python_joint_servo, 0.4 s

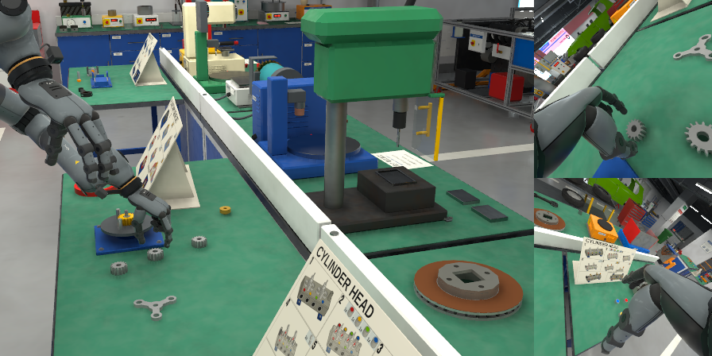R joints 84 104 -58 119 -97 87 -114, 480 -296 1255, 0 0 -100, 87 -50 0, 96, tips 17 -13 122, 29 106 123, 6 107 125, -18 107 121. L joints 7 64 -45 119 17 -48 53, 493 234 869, 1 0 -100, -98 19 -1, 35, tips 17 -11 124, 27 -81 125, 6 -44 75, -13 -40 67. Torso joints 744. Base. Camera 756 -1211 1559, 2 94 -34, 100 -2 -1
right.servo_j([1.460, 1.814, -1.014, 2.079, -1.698, 1.526, -1.991])
right.gripper.move(0.096)
right.move_thumb(0.017, -0.013, 0.122)
right.move_index(0.029, 0.106, 0.123)
right.move_middle(0.006, 0.107, 0.125)
right.move_ring(-0.018, 0.107, 0.121)
left.servo_j([0.116, 1.108, -0.779, 2.072, 0.300, -0.833, 0.929])
left.gripper.move(0.035)
left.move_thumb(0.017, -0.011, 0.124)
left.move_index(0.027, -0.081, 0.125)
left.move_middle(0.006, -0.044, 0.075)
left.move_ring(-0.013, -0.040, 0.067)
torso.move(0.744)
base.move(0.000, 0.000, 0.000)

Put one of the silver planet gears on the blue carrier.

right.servo_j([1.461, 1.815, -1.013, 2.078, -1.696, 1.528, -1.993])
left.servo_j([0.148, 1.116, -0.836, 2.002, 0.361, -0.704, 0.809])
left.move_index(0.027, -0.082, 0.125)
torso.move(0.743)
